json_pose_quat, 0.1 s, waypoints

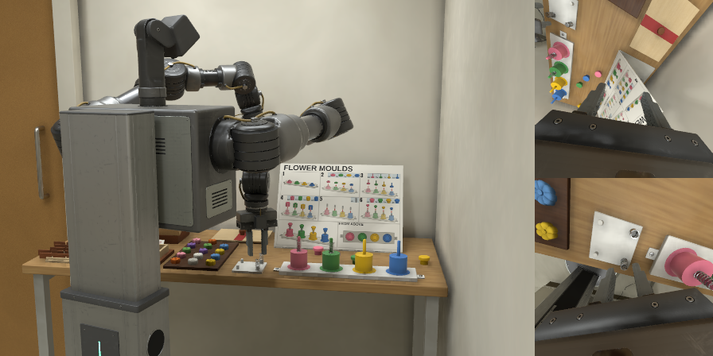R 394 -99 66, 0 0 -100, 70 -71 0, 31. L 657 4 302, 11 -22 -97, 88 47 -1, 63. Base. Camera -1122 -854 574, 89 42 -17, 43 -90 -1
{"right": {"position": [0.394, -0.099, 0.066], "rotation": [0.002, 0.925, 0.379, 0.002], "gripper": 0.031}, "left": {"position": [0.657, 0.004, 0.302], "rotation": [0.105, 0.510, 0.851, -0.068], "gripper": 0.063}, "base": [0.000, 0.000, 0.000]}

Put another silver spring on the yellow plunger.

{"right": {"position": [0.394, -0.100, 0.041], "rotation": [0.001, 0.926, 0.377, 0.001]}, "left": {"position": [0.657, 0.003, 0.302], "rotation": [0.108, 0.511, 0.851, -0.061]}}
